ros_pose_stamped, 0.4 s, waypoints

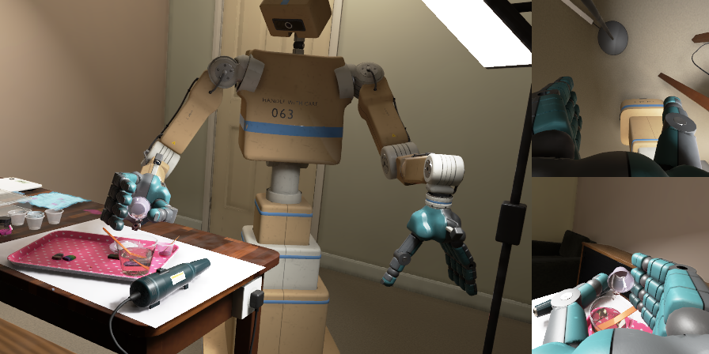R 659 -440 143, 100 0 9, -2 -97 26, 38, tips 0 -33 180, 43 30 184, 14 30 184, -14 30 184, -43 30 184. L 655 242 3, 0 0 -100, 0 -100 0, 156, tips 0 97 180, 43 -93 183, 14 -93 183, -14 -93 183, -43 -93 183. Camera 1759 -339 455, -97 15 -20, 13 99 8
right_pose: {position: {x: 0.6588, y: -0.4402, z: 0.1433}, orientation: {x: 0.670, y: 0.089, z: 0.731, w: 0.096}}
right_gripper: {position: 0.0379}
right_thumb: {thumb_x: 0.0000, thumb_y: -0.0333, thumb_z: 0.1804}
right_index: {index_x: 0.0427, index_y: 0.0304, index_z: 0.1835}
right_middle: {middle_x: 0.0142, middle_y: 0.0304, middle_z: 0.1835}
right_ring: {ring_x: -0.0142, ring_y: 0.0304, ring_z: 0.1835}
right_little: {little_x: -0.0427, little_y: 0.0304, little_z: 0.1835}
left_pose: {position: {x: 0.6550, y: 0.2416, z: 0.0029}, orientation: {x: -1.000, y: 0.001, z: 0.001, w: 0.002}}
left_gripper: {position: 0.1564}
left_thumb: {thumb_x: 0.0000, thumb_y: 0.0966, thumb_z: 0.1802}
left_index: {index_x: 0.0427, index_y: -0.0934, index_z: 0.1834}
left_middle: {middle_x: 0.0142, middle_y: -0.0934, middle_z: 0.1834}
left_ring: {ring_x: -0.0142, ring_y: -0.0934, ring_z: 0.1834}
left_little: {little_x: -0.0427, little_y: -0.0934, little_z: 0.1834}

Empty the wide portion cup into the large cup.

right_pose: {position: {x: 0.6549, y: -0.4379, z: 0.1573}, orientation: {x: 0.609, y: 0.020, z: 0.787, w: 0.101}}
right_gripper: {position: 0.0347}
right_thumb: {thumb_x: 0.0000, thumb_y: -0.0318, thumb_z: 0.1801}
right_index: {index_x: 0.0427, index_y: 0.0292, index_z: 0.1833}
right_middle: {middle_x: 0.0142, middle_y: 0.0292, middle_z: 0.1834}
right_ring: {ring_x: -0.0142, ring_y: 0.0292, ring_z: 0.1833}
right_little: {little_x: -0.0427, little_y: 0.0292, little_z: 0.1833}
left_pose: {position: {x: 0.6557, y: 0.2412, z: 0.0025}, orientation: {x: -1.000, y: 0.001, z: 0.001, w: 0.001}}
